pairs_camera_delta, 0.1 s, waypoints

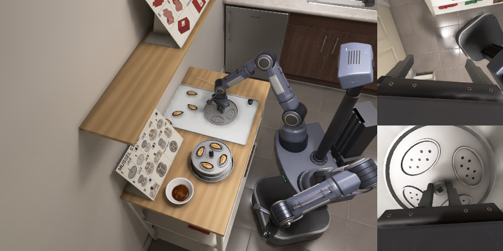R 205 -98 1876, 10 58 81, -63 -59 50, 27. L 354 444 1274, 2 54 84, 57 -70 43, 110. Base. Camera 1503, -10 -58 -81

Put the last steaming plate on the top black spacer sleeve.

R: position x=-1 y=+0 z=-1 rotation rx=-0.2 ry=-0.4 rz=-0.2 grip=-26 | L: position x=+0 y=+0 z=+0 rotation rx=-0.1 ry=-0.2 rz=-0.6 | base forward=+0 left=+0 turn_left=+0.0
